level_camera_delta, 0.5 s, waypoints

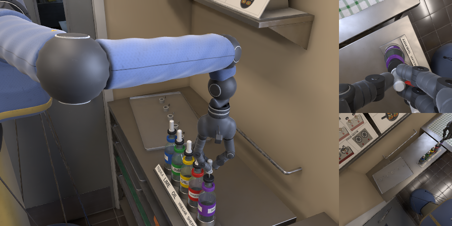R 127 650 813, -5 100 1, -99 -5 12, 1, tips 0 -13 176, 15 10 178, -15 12 178. Base. Camera 919, 0 50 86, 100 0 0

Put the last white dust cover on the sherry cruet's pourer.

R500513500500500500499t500506498i500495498m500495498 B500500500
